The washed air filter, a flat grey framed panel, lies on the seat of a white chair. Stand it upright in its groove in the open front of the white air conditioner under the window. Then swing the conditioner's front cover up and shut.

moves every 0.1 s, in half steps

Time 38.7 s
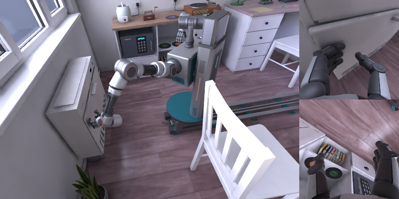C542 R579677697500600500437500423126t500425645i523574647m500574647r477574647e658626664 L383708435420540545548500587030t500525645i523481646m500477647r477477647e458612437

Li500484503
Li500484503
Li500483503
L504502502t500505500i500476502m500494500r500494500
L522500498t500510500i500469501m500490500r500490500
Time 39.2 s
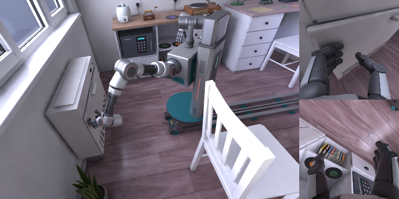C542 R579677697500600500437500423126t500425645i523574647m500574647r477574647e658626664 L384708435420540545549500587034t500527645i523474647m500475647r477475647e458611437

L550500490i500469500
L580500484i500478499
L600500482i500503499
L604500482i500515500
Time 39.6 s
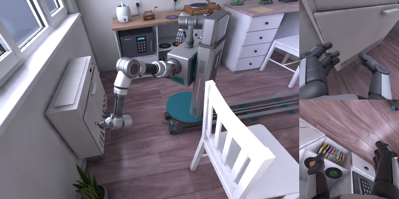C542 R579677697500600500437500423126t500425645i523574647m500574647r477574647e658626664 L402707432420541544549500587049t500534645i523453647m500467647r477467647e461608436

L590500484i500517500
L566500488
L540502494
L516502498
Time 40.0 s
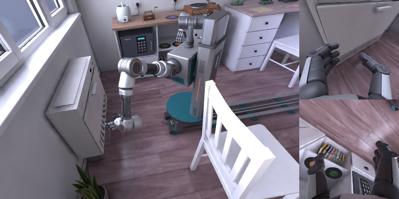C542 R579677697500600500437500423126t500425645i523574647m500574647r477574647e658626664 L415708429420540545549500587050t500535645i523466647m500467647r477467647e464607434

hold
hold
hold
hold
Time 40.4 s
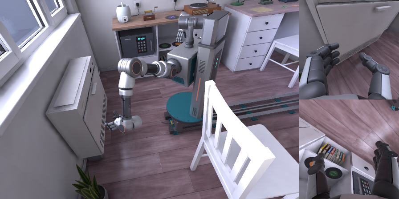C542 R579677697500600500437500423126t500425645i523574647m500574647r477574647e658626664 L415708429420540545549500587050t500535645i523466647m500467647r477467647e464607434

hold
hold
hold
hold
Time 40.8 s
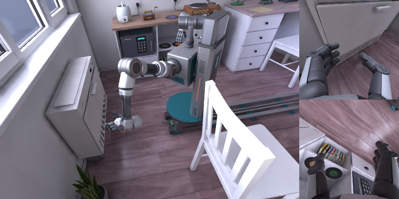C542 R579677697500600500437500423126t500425645i523574647m500574647r477574647e658626664 L415708429420540545549500587050t500535645i523466647m500467647r477467647e464607434

done
